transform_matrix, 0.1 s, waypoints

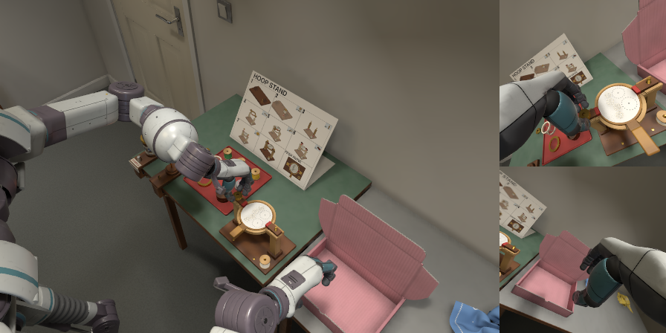R 667 -325 324, 34 3 -94, 88 34 33, 56, tips 21 20 153, 30 96 155, 6 96 154. L 641 96 185, 1 -1 -100, -92 -38 0, 24, tips 21 -35 153, 34 -79 155, 9 -79 154. Base. Camera 430 -628 1164, 22 62 -75, 93 -36 -3
right matrix: -0.327 0.882 0.340 0.667 0.941 0.339 0.027 -0.325 -0.092 0.329 -0.940 0.324; gripper: 0.056; thumb: 0.021 0.020 0.153; index: 0.030 0.096 0.155; middle: 0.006 0.096 0.154
left matrix: 0.385 -0.923 0.006 0.641 -0.923 -0.385 -0.010 0.096 0.012 -0.001 -1.000 0.185; gripper: 0.024; thumb: 0.021 -0.035 0.153; index: 0.034 -0.079 0.155; middle: 0.009 -0.079 0.154
base: 0.000 0.000 0.000

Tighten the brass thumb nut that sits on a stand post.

right matrix: -0.327 0.881 0.340 0.667 0.940 0.339 0.027 -0.324 -0.092 0.329 -0.940 0.324; gripper: 0.055; thumb: 0.022 0.020 0.153
left matrix: -0.139 -0.990 -0.002 0.641 -0.990 0.139 0.002 0.097 -0.001 0.002 -1.000 0.185; gripper: 0.007; thumb: 0.022 -0.045 0.151; index: 0.033 -0.076 0.153; middle: 0.009 -0.075 0.153
